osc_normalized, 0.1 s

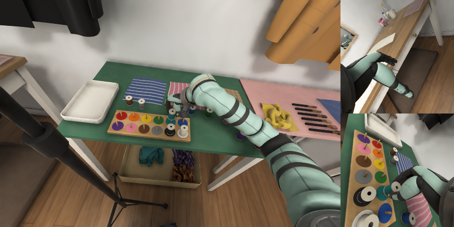R 565 -195 76, 0 0 -100, 93 38 0, 23, tips 12 20 105, 18 55 106, 4 55 105. L 432 529 167, 0 -1 -100, -71 -70 0, 81, tips 13 10 103, 18 -89 104, 3 -89 105. Base. Head -20 32. Camera 241 -30 486, 59 -29 -75, -32 -94 11

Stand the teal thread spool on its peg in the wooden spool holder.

[0.003, 0.005, -0.016, 0.000, 0.000, 0.000, 0.81, 0.000, 0.000, 0.000, 0.000, 0.000, 0.000, 0.000, 0.000, 0.000, 0.000, 0.000, 0.000, 0.000, 0.000, 0.000, -1.00, 0.000, 0.000, 0.000, 0.000, 0.000, 0.000, 0.000, 0.000, 0.000, 0.000, 0.000, 0.000, 0.000, 0.000]
